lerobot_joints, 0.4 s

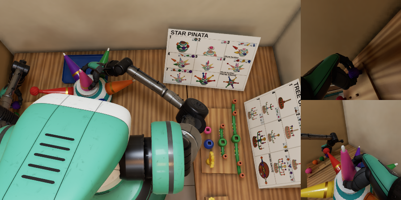R joints 41 24 -61 91 72 -45 23, 419 113 219, -39 54 -75, 81 58 0, 48, tips 17 14 125, 23 77 125, 6 78 125, -10 40 58, -21 40 53. L joints 41 35 -46 41 23 -98 93, 389 496 57, -47 -8 -88, 18 -98 0, 29, tips 15 -25 124, 24 -69 125, 6 -68 125, -10 -40 60, -21 -40 54. Torso joints 396. Base. Camera -131 -160 1312, 38 0 -92, -2 -100 0
{"right_j1.pos": 41.2, "right_j2.pos": 23.9, "right_j3.pos": -61.3, "right_j4.pos": 90.9, "right_j5.pos": 72.0, "right_j6.pos": -45.0, "right_j7.pos": 22.5, "right_grip.pos": 50, "right_thumb_x.pos": 17.0, "right_thumb_y.pos": 14.4, "right_thumb_z.pos": 124.8, "right_index_x.pos": 23.2, "right_index_y.pos": 77.4, "right_index_z.pos": 125.1, "right_middle_x.pos": 6.0, "right_middle_y.pos": 77.9, "right_middle_z.pos": 124.7, "right_ring_x.pos": -9.5, "right_ring_y.pos": 40.5, "right_ring_z.pos": 58.3, "right_little_x.pos": -21.2, "right_little_y.pos": 40.0, "right_little_z.pos": 52.8, "left_j1.pos": 40.5, "left_j2.pos": 34.6, "left_j3.pos": -46.1, "left_j4.pos": 41.0, "left_j5.pos": 22.7, "left_j6.pos": -98.2, "left_j7.pos": 92.7, "left_grip.pos": 30, "left_thumb_x.pos": 15.0, "left_thumb_y.pos": -24.6, "left_thumb_z.pos": 124.3, "left_index_x.pos": 24.0, "left_index_y.pos": -68.8, "left_index_z.pos": 125.5, "left_middle_x.pos": 5.8, "left_middle_y.pos": -68.4, "left_middle_z.pos": 124.9, "left_ring_x.pos": -9.6, "left_ring_y.pos": -40.1, "left_ring_z.pos": 59.7, "left_little_x.pos": -21.2, "left_little_y.pos": -39.9, "left_little_z.pos": 54.0, "t1.pos": 395.9, "forward.pos": 0.0, "left.pos": 0.0, "turn_left.pos": 0.0}

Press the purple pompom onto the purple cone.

{"right_j1.pos": 46.9, "right_j2.pos": 16.3, "right_j3.pos": -59.9, "right_j4.pos": 75.2, "right_j5.pos": 90.6, "right_j6.pos": -58.5, "right_j7.pos": -5.4, "right_grip.pos": 35, "right_thumb_x.pos": 15.6, "right_thumb_y.pos": 42.3, "right_thumb_z.pos": 118.2, "right_index_x.pos": 22.4, "right_index_y.pos": 63.4, "right_index_z.pos": 122.6, "right_middle_x.pos": 6.1, "right_middle_y.pos": 66.6, "right_middle_z.pos": 122.0, "right_ring_x.pos": -10.5, "right_ring_y.pos": 41.7, "right_ring_z.pos": 55.9, "right_little_x.pos": -21.0, "right_little_y.pos": 40.6, "right_little_z.pos": 51.9, "left_j1.pos": 40.5, "left_j2.pos": 34.7, "left_j3.pos": -46.1, "left_j4.pos": 41.1, "left_j5.pos": 22.8, "left_j6.pos": -98.3, "left_j7.pos": 92.7, "left_grip.pos": 15, "left_thumb_x.pos": 17.0, "left_thumb_y.pos": -49.6, "left_thumb_z.pos": 116.3, "left_index_x.pos": 22.0, "left_index_y.pos": -56.4, "left_index_z.pos": 122.1, "left_middle_x.pos": 6.2, "left_middle_y.pos": -57.2, "left_middle_z.pos": 120.0, "left_ring_x.pos": -9.6, "left_ring_y.pos": -41.1, "left_ring_z.pos": 57.1, "left_little_x.pos": -21.3, "left_little_y.pos": -41.2, "left_little_z.pos": 51.4, "t1.pos": 395.9, "forward.pos": 0.0, "left.pos": 0.0, "turn_left.pos": 0.0}
